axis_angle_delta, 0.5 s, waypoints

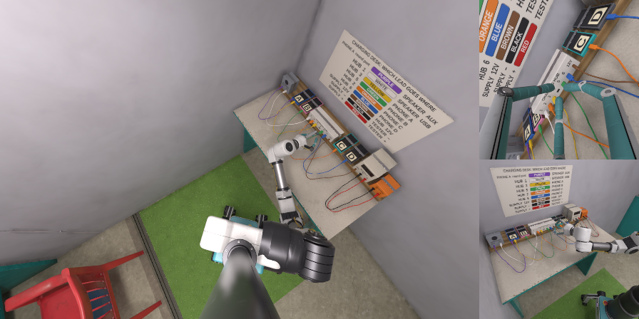R 654 -287 144, 65 -62 -44, -31 31 -90, 19, tips 0 -16 199, 14 8 200, -14 8 199. Base. Camera 30 8 1142, 35 9 -93, 24 -97 0

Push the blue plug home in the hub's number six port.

position: 1.8 -2.4 -2.2; rotation: -0.74 -0.68 0.00 6.1; gripper: 1.0; thumb: 0.0 0.5 -0.1; index: -0.6 -0.3 -0.2; middle: 0.5 -0.3 -0.2
base: 0.0 0.0 0.0
